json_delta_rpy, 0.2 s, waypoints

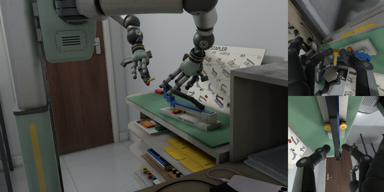R 481 -31 924, -15 50 -85, -96 -29 0, 25, tips 0 -22 145, 23 101 131, 0 21 146, -23 102 129. L 346 62 951, 0 -63 -78, 51 67 -54, 12, tips 0 16 144, 23 -78 145, 0 -14 146, -23 -79 145. Base. Camera 30 -1125 1203, 24 94 -25, 96 -26 -6

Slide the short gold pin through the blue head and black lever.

{"right": {"position": {"x": -0.3, "y": -0.2, "z": 0.1}, "rotation": {"roll": 0.0, "pitch": -0.2, "yaw": 0.0}, "grip": 0.21, "thumb": {"thumb_x": 0.0, "thumb_y": -1.0, "thumb_z": -0.4}, "index": {"index_x": 0.0, "index_y": 2.6, "index_z": -2.6}, "middle": {"middle_x": 0.0, "middle_y": 0.9, "middle_z": -0.1}, "ring": {"ring_x": 0.0, "ring_y": 0.1, "ring_z": -0.1}}, "left": {"position": {"x": -0.3, "y": 1.1, "z": -14.6}, "rotation": {"roll": -1.6, "pitch": 8.7, "yaw": 13.1}, "grip": 0.00, "thumb": {"thumb_x": 0.0, "thumb_y": -12.5, "thumb_z": -4.9}, "middle": {"middle_x": 0.0, "middle_y": 19.1, "middle_z": -8.2}, "ring": {"ring_x": 0.0, "ring_y": -0.7, "ring_z": -0.1}}}
